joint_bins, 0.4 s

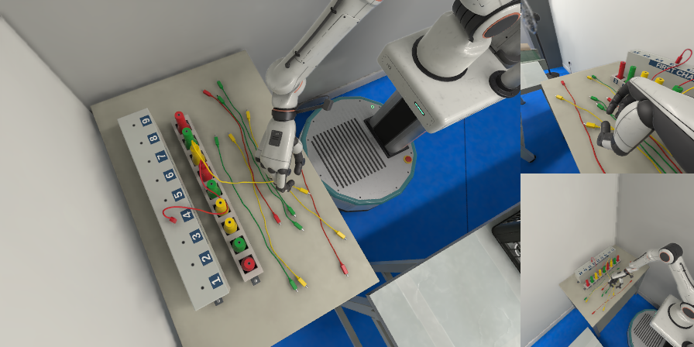R joints 10 44 110 -83 -56 90, 589 117 59, -22 45 -86, 83 55 8, 8, tips 24 46 155, 25 88 157, 9 61 105, -14 57 94, -30 55 85. Torso joints 580. Base. Camera 849 273 891, -20 -25 -95, -89 45 7

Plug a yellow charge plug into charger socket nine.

122 134 115 103 131 135 14 128 128 128 128 128 128 128 128 128 128 128 128 128 128 128 128 128 128 128
